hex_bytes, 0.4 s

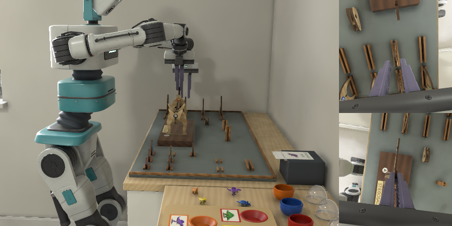R 47 264 1831, 2 97 26, 100 0 -7, 5. L 83 339 2056, 0 100 0, -100 0 7, 24. Base. Camera 466, 0 20 98, 100 -1 0

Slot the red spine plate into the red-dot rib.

7ED80287B800800800FF17FB80C8EF800800800D0B800800800
